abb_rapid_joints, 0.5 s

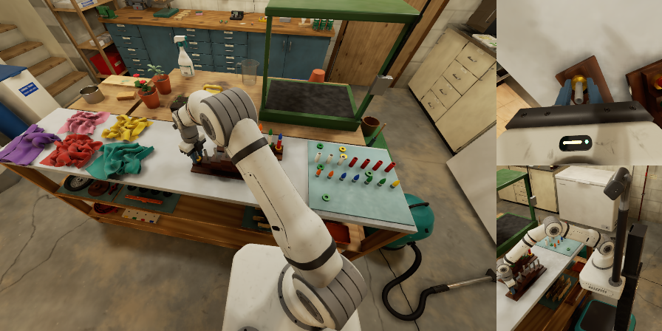R joints -44 51 76 0 53 -19, 526 457 57, 0 0 -100, 89 -45 0, 29. Torso joints 562. Base. Camera -1 159 707, 62 7 -79, 11 -99 0
MoveAbsJ [-44.4,51.2,75.9,0.0,53.2,-19.1], vmax, fine, tool0;
g_MoveTo 28.6;
Set_torso [562.2];
Set_base [0.0,0.0,0.0];

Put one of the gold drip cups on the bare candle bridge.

MoveAbsJ [-44.4,51.8,76.3,0.1,52.1,-19.2], vmax, fine, tool0;
g_MoveTo 0.0;
Set_base [0.1,0.0,0.0];
